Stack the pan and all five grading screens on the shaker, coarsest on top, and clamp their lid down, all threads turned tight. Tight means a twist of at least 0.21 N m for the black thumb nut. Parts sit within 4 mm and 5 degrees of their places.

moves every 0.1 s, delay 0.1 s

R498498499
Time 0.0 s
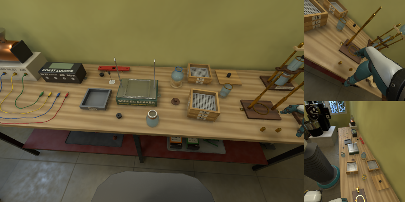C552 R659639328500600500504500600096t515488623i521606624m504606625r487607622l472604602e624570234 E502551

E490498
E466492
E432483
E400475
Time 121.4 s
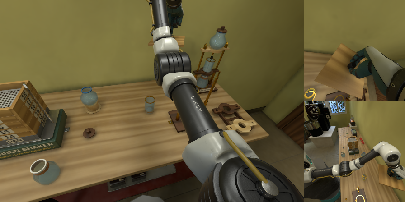C544 R523556424504600493523506597015t515530625i524562626m506559625r490543556l478542551e518553339 E458540

B503549537
B504556542
B504562547
B503566550
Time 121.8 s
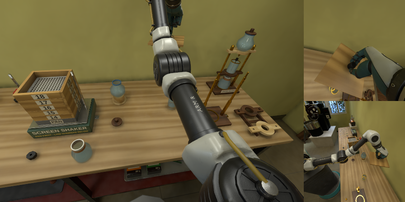C544 R523555424504600494523505597015t515530625i524562626m506559625r490543556l478542551e521553340 E458540

B503569552
B503570553
Ri498487496m500495499 B503569552
B503568552
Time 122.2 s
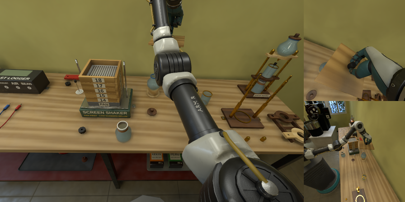C544 R524555424504600494523505597015t515530625i524562626m506559625r490543556l478542551e523553341 E458540

B503564548
B503559545
B503552539
B502544533
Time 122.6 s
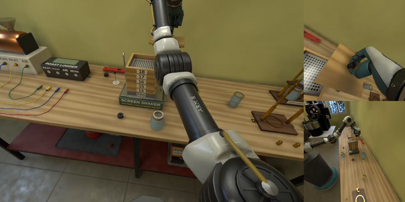C544 R524555424504600494523505597015t515530625i525562626m506559626r490543556l478542551e519553339 E458540

B502534526
B502525519
B501514511
hold
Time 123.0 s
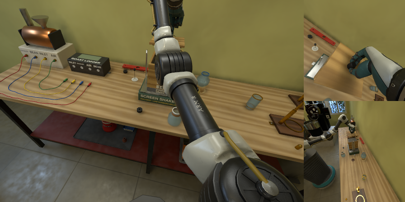C544 R525555425504600494523505597015t515530625i525562626m506559626r490543556l478542551e520553340 E458540

hold
hold
hold
hold
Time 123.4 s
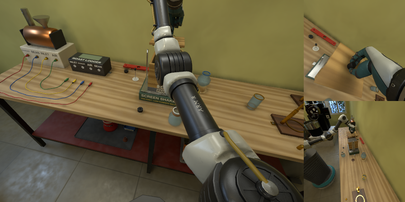C544 R525556424504600494523505597015t515530625i525562626m506559626r490543556l478542551e517552339 E458540

hold
hold
hold
hold
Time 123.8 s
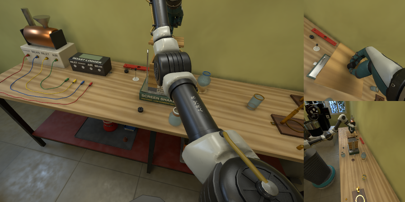C544 R524555424504600494523505597015t515530625i525562626m506559626r490543556l478542551e518553339 E458540

hold
R501503497
R502509495501500500500
R503516494502501501500
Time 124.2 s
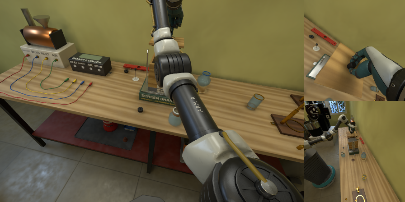C544 R524557424504600494523505597015t515530625i525562626m506559626r490543556l478542551e518554339 E458540

R504520494503501501500
R505523493503501501500
R504521494
R502515495
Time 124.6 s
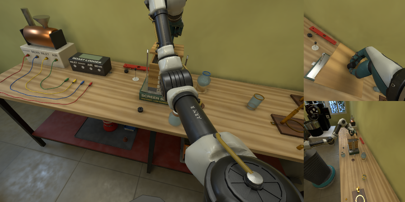C544 R526567422503600498525501597015t515530625i525562626m506559626r490543556l478542551e523567339 E458540

R501510497
R501504498
R500500498
Ri496487495m500495497
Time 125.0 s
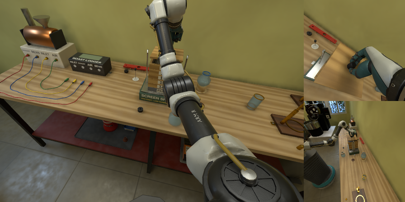C544 R526571422503600498525501597015t515530625i525562626m506559626r490543556l478542551e526573338 E458540

R500498498
hold
hold
R500502497501501498500
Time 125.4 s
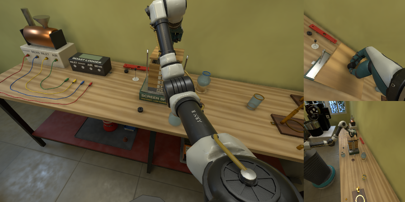C544 R526572422503600498525502597015t515530625i524562626m506559625r490543556l478542551e526573338 E458540

R500508497502501497500
R500510498501501497500
R500507499t502517495m500496499
R498503500
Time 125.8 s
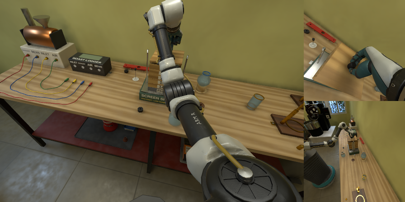C544 R527576422506600499526499597015t515530625i524562626m506559625r490543556l478542551e527577337 E458540

R496500501
R496497502
R497497502501499501500
R499499501502499502500
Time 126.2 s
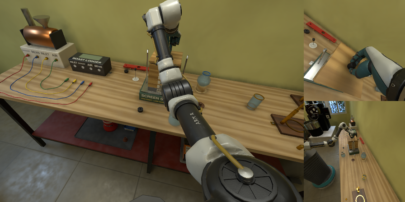C544 R525577423506600499526500597015t514530625i524562626m505559625r490543556l478542551e526577337 E458540

R501501500503500503500
R501502498503500503500
R500501497503500502500
R501499496503500501500
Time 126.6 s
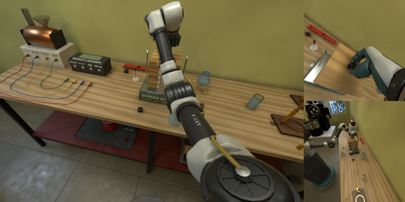C544 R525578424503600503525497597015t514530625i524562626m505559625r490543556l478542551e528579337 E458540

R502498495
R502498495
R502498496
hold
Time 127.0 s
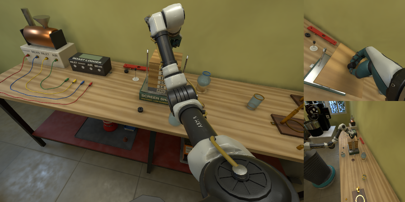C544 R526578423502600505525495597015t514530625i524562626m505559626r490543556l478542551e531582336 E458540

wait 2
Rt501509498i499493498m500498499
Rt499500500i500499500m500499500
Rt500498500i500502500m500502500
Rt500496500i499504500m500504500
Rt501490499i500510499m500512499r500499502l500499501
Rt501486499i499516498m500517499r500500504l501498505
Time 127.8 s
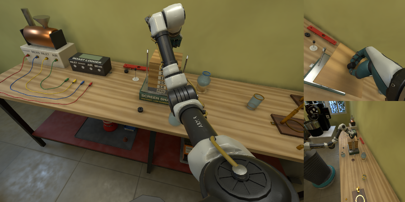C544 R526578423502600505526495597020t514528625i524564626m505561626r490543556l478542551e531582336 E458540

Rt501491500i500511499m501513500r500499504l500499504
Rt500496500r500498506l501498504
Rr500498505l501499504
Ri500499500r500499504l501499504
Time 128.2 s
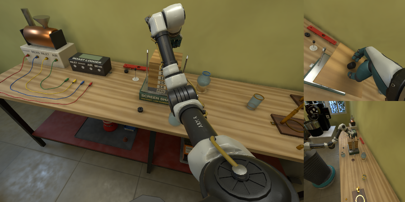C544 R526578423502600505526495597046t515516624i524578625m506577625r490542561l478540555e531582336 E458540

R500495498l500501503
R500489498r500500502l500500501
R500482498l500500501
R500476498
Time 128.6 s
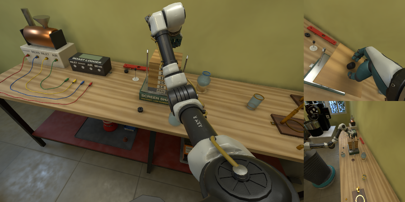C544 R526578423502600505525495597046t515516624i524577625m506577625r490541565l479539559e531581336 E458540

R500475498
R500479498
R501486498
hold
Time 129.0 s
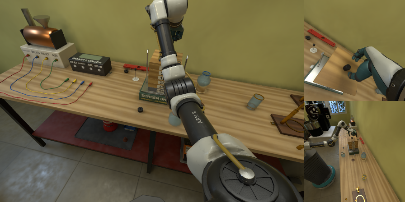C544 R526568423502600505525495597046t515516624i524577625m506577625r490540566l479539560e527574338 E458540

R500497499
hold
hold
hold
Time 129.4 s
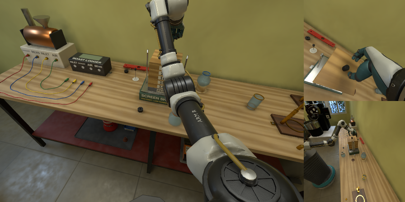C544 R527567423502600504525495597046t515516624i524577625m506577625r490540566l479539560e527573338 E458540

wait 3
B501500500
B505501500
R499498499 B510501500
B516502501
B521503501
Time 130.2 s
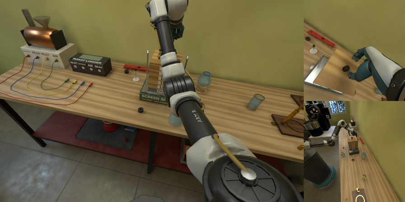C544 R526567423502600505526495597046t515516624i524577625m506577625r490540566l479539560e525573339 E458540

B526504501
B531504501
B535504501
B538505501
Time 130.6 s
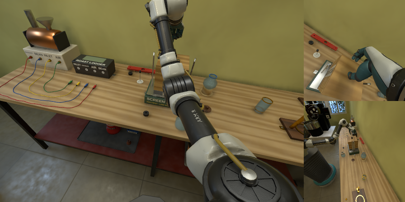C544 R526567423502600505525495597046t515516624i524577625m506577625r490540566l479539560e526573339 E458540

B542506501
B544506501
B547506502
B548506502
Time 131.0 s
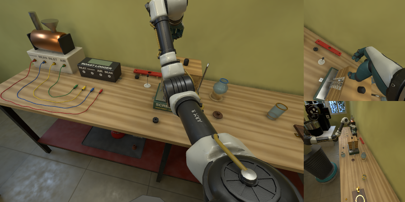C544 R526567423502600505525495597046t515516624i524577625m506577625r490540566l479539560e526573338 E458540

B549506502
B550507501
B549507501
B549507502
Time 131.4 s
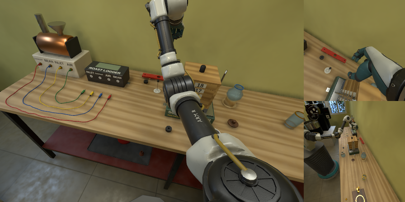C544 R526567423502600504525495597046t515516624i524577625m506577625r490540566l479539560e526573338 E458540

B547506502
B546506501
B542505501
B539505502
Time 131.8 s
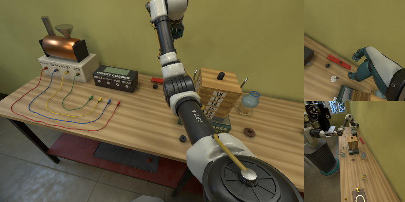C544 R527567423502600504525495597046t515516624i524577625m506577625r490540566l479539560e527573338 E458540

B535505502
B532504501
B527503500
B522503500
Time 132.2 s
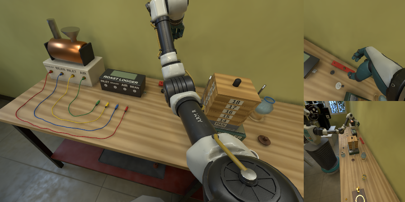C544 R527567423502600505526495597046t515516624i524577625m506577625r490540566l479539560e527573338 E458540

B517503501
B512502501
B506500500
hold
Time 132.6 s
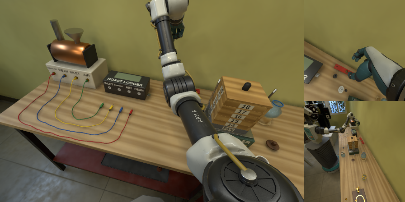C544 R527567423502600504525495597046t515516624i524577625m506577625r490540566l479539560e527573338 E458540

hold
R501498498
hold
hold
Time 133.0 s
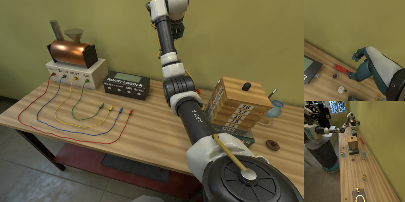C544 R527567423502600505526495597046t515516624i524577625m506577625r490540566l479539560e526573338 E458540

hold
hold
hold
R504504499t500496500i500504500m500504500
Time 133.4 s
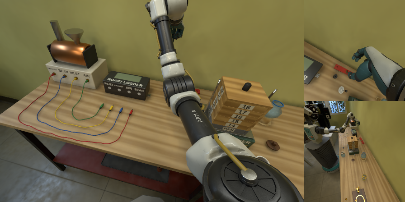C544 R526567423502600504525495597046t515516624i524577625m506577625r490540566l479539560e527573338 E458540

R508512501
R513521502m500504500
R517527504
R521534505499499500500
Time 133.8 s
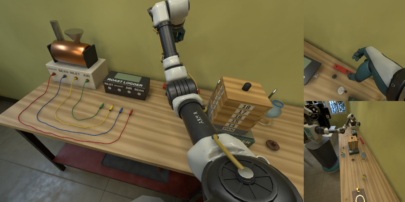C544 R530572424502600504525495597053t515513624i524581625m506581625r490540566l479539560e531577338 E458540

R524539506
R525541506499499501500
R525543506
R524543506499499501500
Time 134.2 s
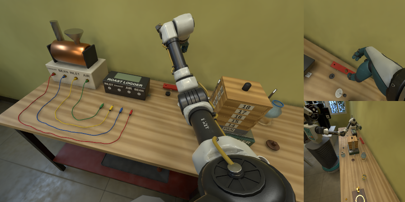C544 R539589427502600503524497597053t515513624i524581625m506581625r490540566l479539560e543584334 E458540

R523544506499499501500
R522544507499499501500
R520544507
R520544506500499500500
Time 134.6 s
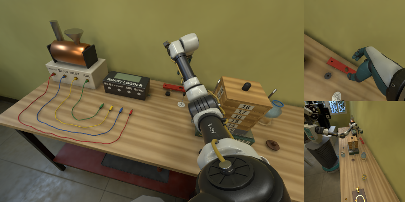C544 R548608430500600501523499597053t515513624i524581625m506581625r490540566l479539560e552588331 E458540

R519543505
R517538504500499500500
R513532503
R509522502
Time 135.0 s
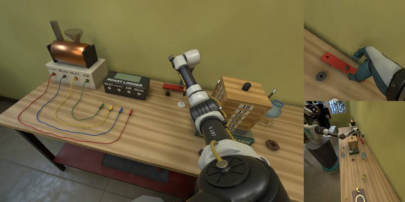C544 R556627433500600500522500598053t515513624i524581625m506581625r490540566l479539560e553591329 E458540

R505513500
R502506498
R501502498
R500499498
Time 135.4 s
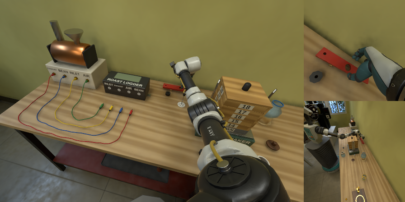C544 R559634434500600500521500598053t515513624i524581625m506581625r490540566l479539560e552591329 E458540

hold
hold
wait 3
R500497497
hold
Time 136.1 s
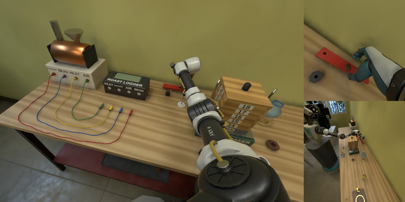C544 R559635435500600500521500598053t515513624i524581625m506581625r490540566l479539560e551591329 E458540

hold
hold
R501504498
R501510498
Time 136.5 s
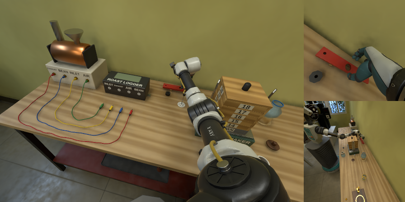C544 R559635434500600500521500598053t515513624i524581625m506581625r490540566l479539560e552591329 E458540

R500515497500501500500
R500515497
R500513498
R500509498
